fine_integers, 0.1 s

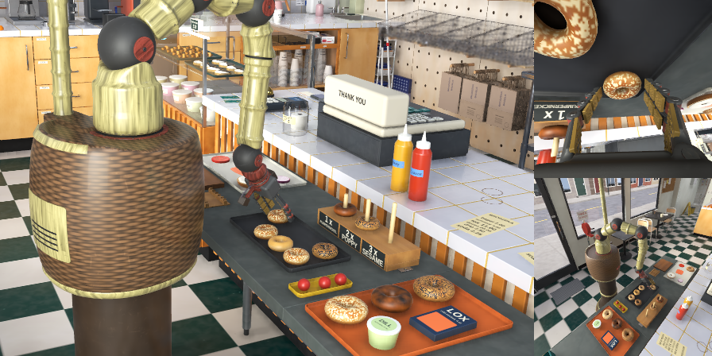R 612 61 874, 62 12 -78, -6 99 10, 80. Base. Camera -839 -1325 1674, 67 67 -33, 71 -70 4
61220,6079,87400,-317,24693,1541,8004,0,0,0

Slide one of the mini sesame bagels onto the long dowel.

61124,6009,87067,-320,24693,1540,8001,-8,-9,0
